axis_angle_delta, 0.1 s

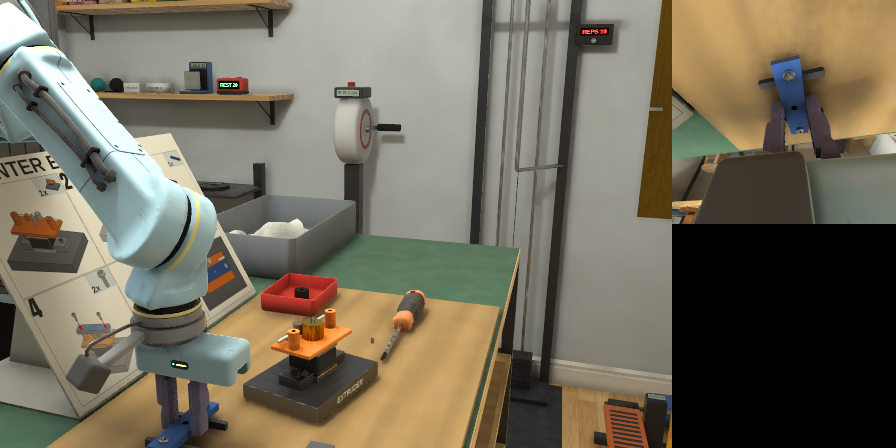R 570 -362 31, 0 0 -100, 100 -1 0, 21. Base. Camera 907 -843 361, -32 92 -23, 94 33 0

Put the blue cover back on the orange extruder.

position: 0.0 0.0 0.9; gripper: 0.0
base: 0.0 0.0 0.0
